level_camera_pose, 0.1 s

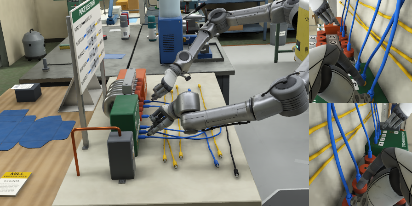R -37 654 1716, -78 63 5, -3 4 -100, 8, tips 16 34 134, 17 67 135, 7 47 80, -11 44 72. L -49 654 1344, -76 65 0, -3 -4 -100, 8, tips 16 -34 134, 17 -67 135, 7 -48 78, -11 -44 72. Base. Camera 724, -2 37 93, 100 5 0
R491663679422563505497504400008t500500500i500500500m500500500r500500500 L488663586424565500497496400008t500500500i500500500m500500500r500500500 B500500500

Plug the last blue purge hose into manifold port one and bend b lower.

R492661679422563505497504400007 L489661586425566500497496400007t500499500i500501500m500500501r500500499
